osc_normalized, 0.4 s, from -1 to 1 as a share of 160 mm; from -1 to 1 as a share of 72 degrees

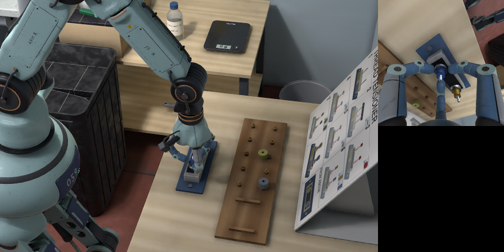R 420 5 50, 0 0 -100, -46 89 -1, 31, tips 0 -23 133, 21 12 133, -20 12 132. Base. Camera 718 -1069 1182, -20 71 -67, 97 24 -4

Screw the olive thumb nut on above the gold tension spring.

[0.018, 0.012, 0.120, 0.000, 0.000, 0.003, 0.56, 0.000, 0.000, 0.000, 0.000, 0.000, 0.000, 0.000, 0.000, 0.000, 0.000, 0.000, 0.000]
